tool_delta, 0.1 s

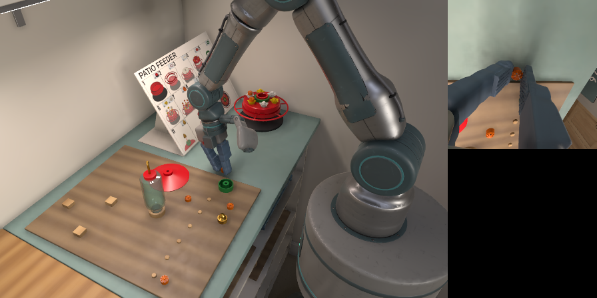R -3 672 776, 21 97 -15, 81 -26 -53, 16. Base. Camera 694, -1 61 79, 100 1 0

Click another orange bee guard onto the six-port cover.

R529505477500502491498 B500500500
